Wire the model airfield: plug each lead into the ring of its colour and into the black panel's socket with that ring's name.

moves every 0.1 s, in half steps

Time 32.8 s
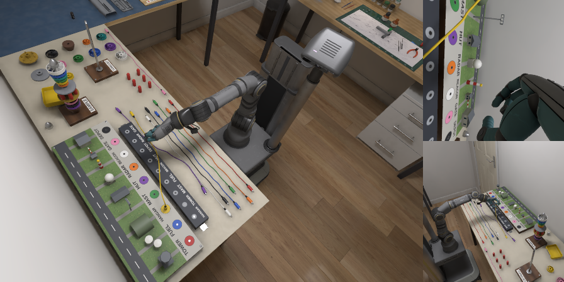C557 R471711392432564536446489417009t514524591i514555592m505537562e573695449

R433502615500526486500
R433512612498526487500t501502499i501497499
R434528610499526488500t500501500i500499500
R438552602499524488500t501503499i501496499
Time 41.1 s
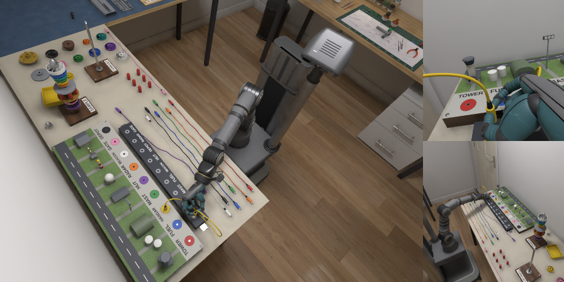C557 R519733321525558422405500469002t515529590i516549592m506538553e569697436

hold
hold
hold
hold
R498502501503500501500
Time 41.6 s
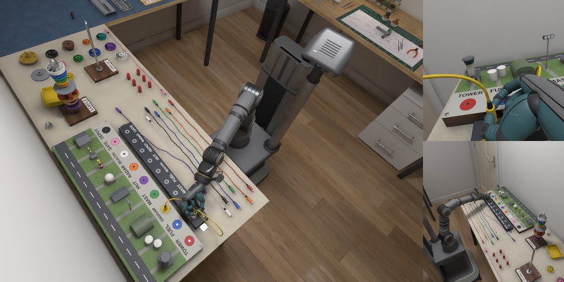C557 R519734321525558422405500469002t514529590i516549592m506538553e569697436

R497506499504500499500
R497510499
R499512498
R500512500502500499500
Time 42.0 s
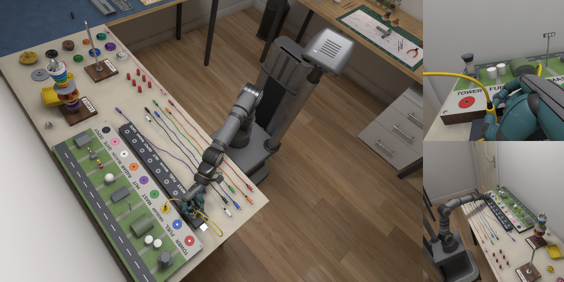C557 R519735321525559424405500469002t514529590i516549592m506538553e569698435

R500510500
R497508499
R497506499
R496504501
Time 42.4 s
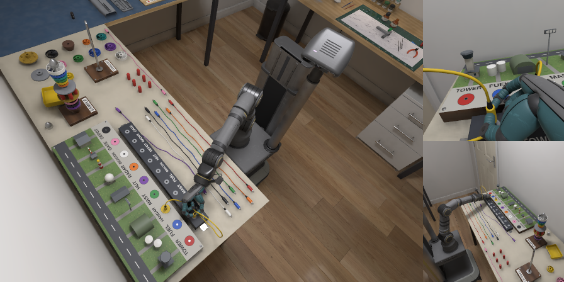C557 R519737321525560424405501469002t514529590i516549592m506538553e568698434

R497504502
R499504503
R502504503t501505498i500495497
R503506501t501506498i500494497
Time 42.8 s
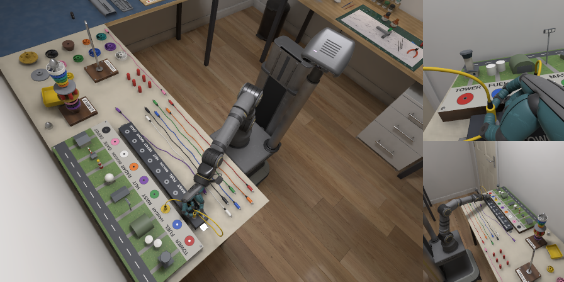C557 R519737321525560424405501469002t515529590i516549592m506538553e568698435

R502506499t501507498
Rt501508497i502493496
R499506498i502492495m500500499
Rt501509496i502491495
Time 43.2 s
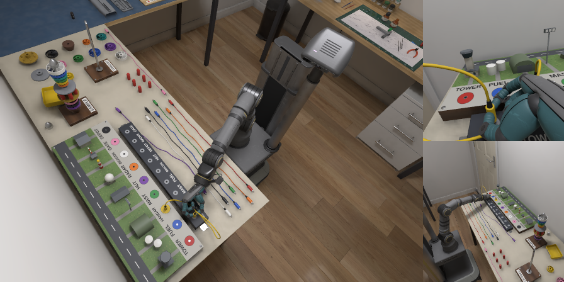C557 R519737321525560424405501469002t515529590i516549592m506538553e568698435

hold
hold
R500504500t500510495i500491495
R503506501
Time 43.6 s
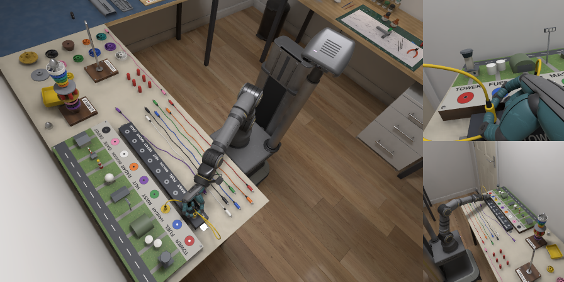C557 R519738321525560424405501469002t516529590i517549592m506538553e568698435

hold
R499506503
R497504502
R494504499
